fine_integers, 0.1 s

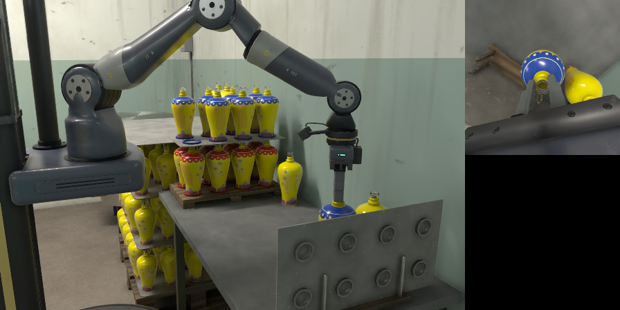R 564 -327 199, 0 0 -100, 55 84 0, 20. Base. Camera 25 -1059 504, 35 91 -23, 93 -36 -1
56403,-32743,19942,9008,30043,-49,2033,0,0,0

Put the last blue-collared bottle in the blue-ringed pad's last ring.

54350,-29144,22852,8485,30206,-45,0,3,8,-2
